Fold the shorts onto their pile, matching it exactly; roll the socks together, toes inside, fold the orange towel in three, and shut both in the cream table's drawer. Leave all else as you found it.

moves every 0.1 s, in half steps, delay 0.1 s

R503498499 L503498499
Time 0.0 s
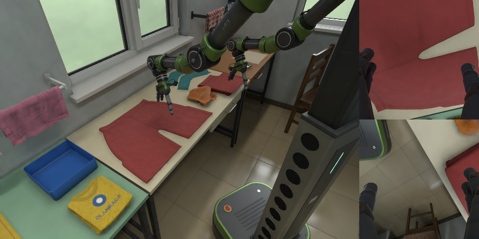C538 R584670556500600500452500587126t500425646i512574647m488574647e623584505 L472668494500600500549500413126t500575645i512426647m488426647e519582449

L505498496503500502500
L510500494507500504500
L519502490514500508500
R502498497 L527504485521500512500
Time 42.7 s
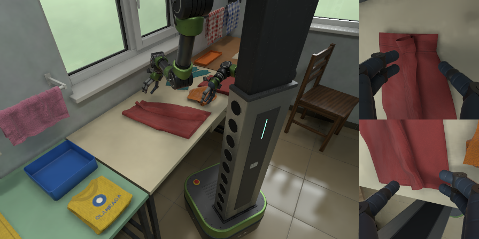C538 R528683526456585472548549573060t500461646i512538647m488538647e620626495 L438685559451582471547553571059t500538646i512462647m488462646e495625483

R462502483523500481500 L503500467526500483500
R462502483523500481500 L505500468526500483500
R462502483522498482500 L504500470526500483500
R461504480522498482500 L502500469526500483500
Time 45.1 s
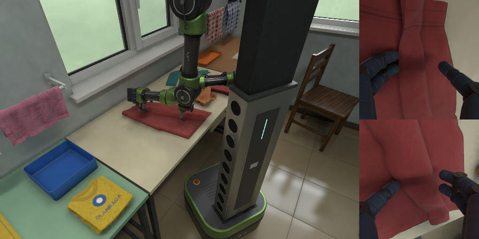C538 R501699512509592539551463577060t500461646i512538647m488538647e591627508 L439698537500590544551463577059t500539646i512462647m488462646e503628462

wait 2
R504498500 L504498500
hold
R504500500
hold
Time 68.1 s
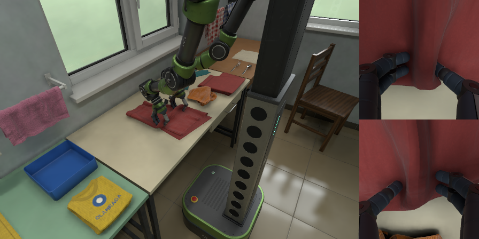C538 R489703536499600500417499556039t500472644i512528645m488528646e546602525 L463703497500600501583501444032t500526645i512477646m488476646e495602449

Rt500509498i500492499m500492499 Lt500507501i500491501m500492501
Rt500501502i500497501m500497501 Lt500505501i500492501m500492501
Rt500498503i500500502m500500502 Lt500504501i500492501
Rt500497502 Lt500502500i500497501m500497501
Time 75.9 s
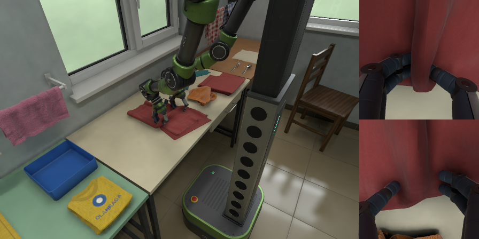C538 R489703536499600501417499556061t500461645i512539646m488539646e546603524 L463703497499600501583501444006t500510642i512488644m488488644e495602449

Rt500489500i500511500m500510500
Rt500488500i500511500m500511500
Rt500488500i500509500m500509500
R505504499t500486499i500510500m500510500
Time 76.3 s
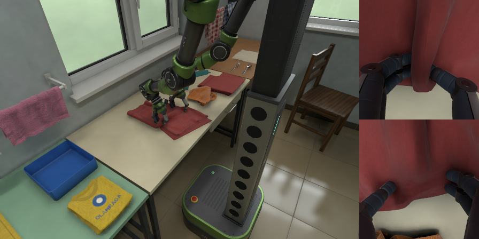C538 R489703536498600501417498556077t500454645i512549646m488548646e547603524 L463703497499600501583501444006t500510642i512488644m488488644e495602449

Rt500487499
Rt500486499i500508500m500509500
Rm500508499
Rt500486498i500508499m500511499
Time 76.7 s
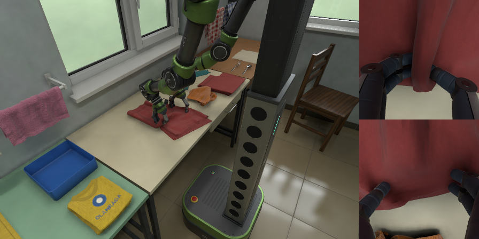C538 R490703536498600501417498556093t500445645i512556647m488554647e547603524 L463703497499600501583501444006t500510642i512488644m488488644e495602449

hold
Rt500488498i500507499m500508499
Ri500506499m500505499
Rt500493499m500498500
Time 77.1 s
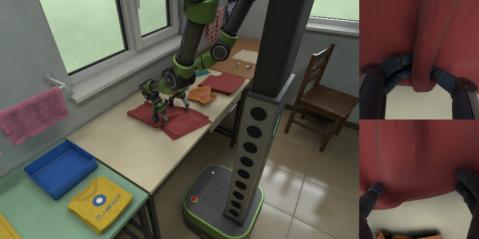C538 R490703536498600501417498556112t500434644i512562646m488564646e547603524 L463703497499600501583501444006t500510642i512488644m488488644e495602449

Rt500507502i500496501m500494502
Rt500518503i500488502m500488502
Rt500527503i500481503m500483503
Rt500527502i500481502m500483502
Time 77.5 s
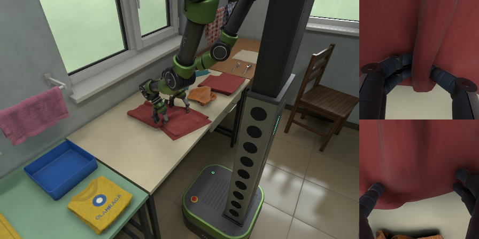C538 R490703536499600501417498556102t500440645i512559647m488558647e547603524 L463703497499600501583501444006t500510642i512488644m488488644e495602449

Rt500518500i500486500m500489500
Rt500509499m500494499
Rt500505499i500492499m500495499
Rt500505499i500492499m500495499
Rt500503499i500494499
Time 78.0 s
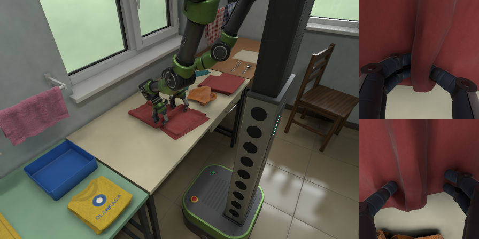C538 R490703536498600501417498556069t500459646i512545647m488544647e547603524 L463703497499600501583501444006t500510642i512488644m488488644e495602449

Rt500503500i500495500
Ri500496500
R503502499
R503498499502500501500t500498500i500501500m500502500
R503492499t500497500
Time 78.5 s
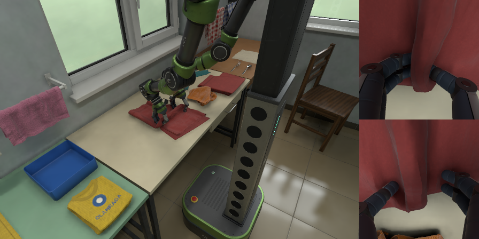C538 R490703536498600501417498556064t500460645i512541646m488541647e548603524 L463703497499600501583501444006t500510642i512488644m488488644e495602449

R504488498502500504500t500487500i500510500m500510500
R504486498t500495500i500503500m500503500
R505488496t500493500i500506500m500505500
R505490496501500503500t500499500i500501500m500501500
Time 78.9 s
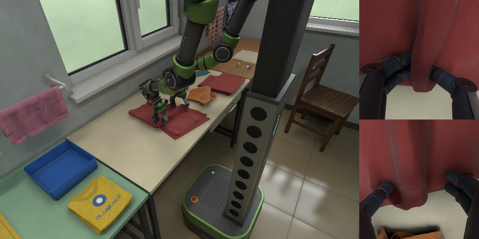C538 R490701536497600502417496556078t500452645i512547646m488547647e551604523 L463703497499600501583501444006t500510642i512488644m488488644e495602449

R507494495502500504500
R508496493
R512498491502500504500
R515502490502500504500
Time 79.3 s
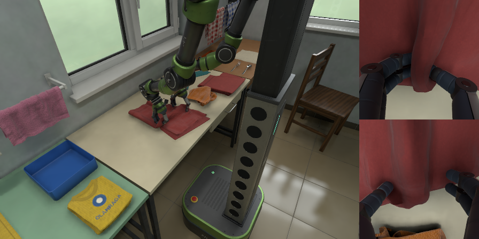C538 R491700535495600503417494556080t500451645i512548647m488548647e554605522 L463703497500600501583501444006t500510642i512488644m488488644e495602449

R514504492502500504500
R507506495
R505510496
R504514498
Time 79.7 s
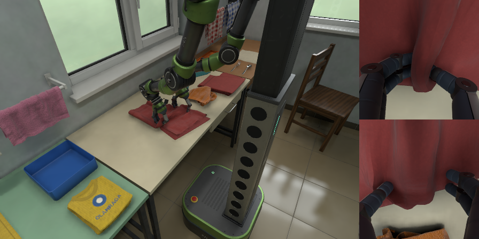C538 R493702534493600505417492556080t500451645i512548647m488548647e557606521 L463703497499600501583501444006t500510642i512488644m488488644e495602449

hold
R503506499
R503504499502500501500
hold
Rt500498501
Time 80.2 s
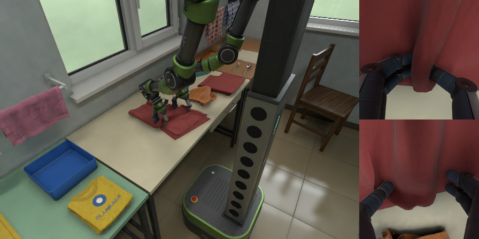C538 R493702533494600505417492555079t500452645i512548647m488548647e556606521 L463703497499600501583501444006t500510642i512488644m488488644e495602449

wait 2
Rt500502500i500498500m500499500
R502506501t500509500i500494500m500494500
R500506500t500518498i500486499m500487499
Rt500528495i500479498m500479498
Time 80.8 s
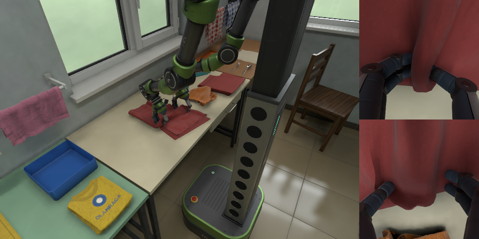C538 R494702533494600504417493556074t500454645i512545647m488545647e556606521 L463703497499600501583501444006t500510642i512488644m488488644e495602449

Rt500528494i500479497m500479497
Rt500519496i500485498
R499500502501500503500t500503500i500496500m500496500
Rt500491504i500504502m500504502
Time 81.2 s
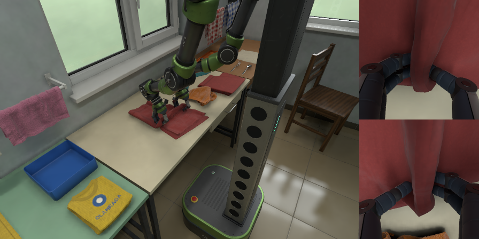C538 R493703534493600505417492555024t500483641i512524644m488524644e556606521 L463703497500600501583501444005t500510642i512488644m488488644e495602449

Rt500480505i500513502m500513502
Rt500488504i500506502m500506502
R500500500t500486502i500507501m500507501
Rt500491501i500501500m500501500
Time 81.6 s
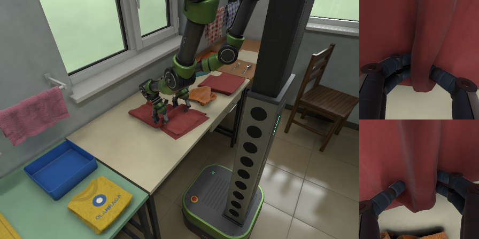C538 R493703534493600505417491555046t500470645i512532647m488533647e556606521 L463703497499600501583501444006t500510642i512488644m488488644e495602449

Rt500491501
R503504499t500497501
Rt500505500i500496500m500496500
R503506499t500512498i500491499m500491499
R500506500t500521495i500485497m500484497
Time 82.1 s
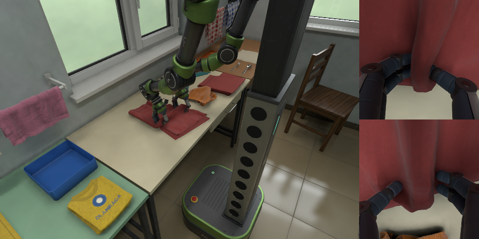C538 R493703534493600505417492555049t500466645i512533646m488533647e556606521 L463703497499600501583501444006t500510642i512488644m488488644e495602449

Rt500527491i500479494m500479494
R499502502501500503500t500520494i500484496m500484496
R499500502t500508499i500491499m500492499
Rt500499503i500497501m500498501
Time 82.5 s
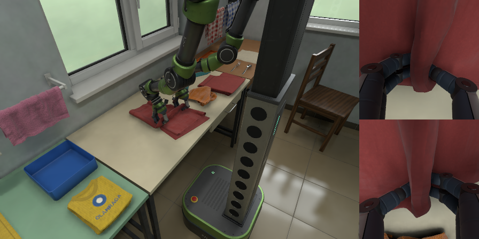C538 R492704534492600505417491555006t500491639i512515643m488514643e556606521 L463703497500600501583501444005t500510642i512488644m488488644e495602449

R500500500502500501500t500497503i500498501m500499501
Rt500495503i500501501m500501501
Rt500493503i500504502m500504502
R500500500t500490503i500506502m500506502
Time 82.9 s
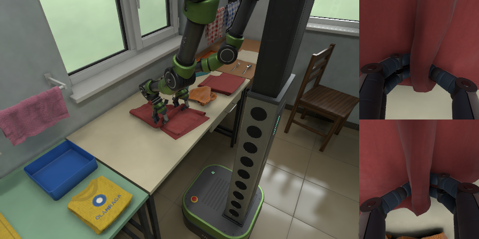C538 R492703534492600505417490555009t500488642i512515644m488515644e556606521 L463703497499600501583501444005t500510642i512488644m488488644e495602449

Rt500493503i500503502m500503502
R500502500t500494503i500502501
Rt500499501i500499500m500499500
Rt500506498i500493498m500493498
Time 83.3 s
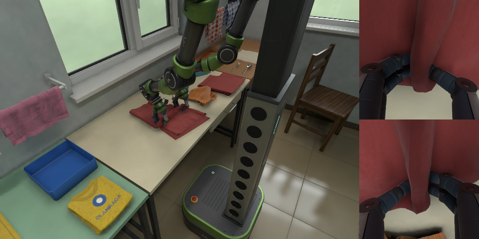C538 R492703535492600506417490555018t500483644i512519646m488519646e556606521 L463703497499600501583501444005t500510642i512488644m488488644e495602449

R502504501t500513495i500488496m500488496
Rt500520490i500482493m500483493
R499502502t500519490i500483493m500484493
Rt500518491i500484493m500485493
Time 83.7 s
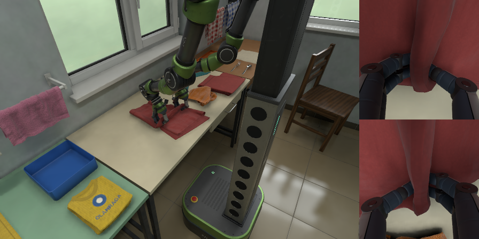C538 R492704535492600505417490555004t500491641i512512644m488512644e555606521 L463703497500600501583501444005t500510642i512488644m488488644e495602449

Rm500485494
hold
hold
Ri500484493
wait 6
R500498500t500516492i500485494
R502496501499500497500t500515493i500486495m500486495
Rt500512495i500488496m500489496
R503494499498500496500t500508497i500492497m500492497
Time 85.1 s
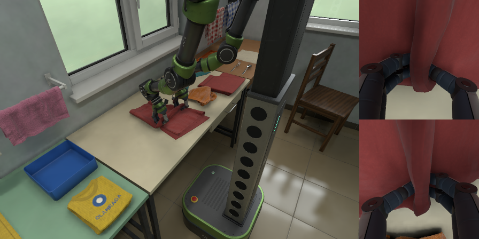C538 R492703535492600505417490555004t500491641i512512645m488512644e555605521 L463703497500600501583501444005t500510642i512488644m488488644e495602449

Rt500506498i500493498m500494498
R503494499498500496500t500503500i500496499m500497499
R503494499t500495502i500503501m500503501
R501494498498500496500t500489503i500508501m500508502
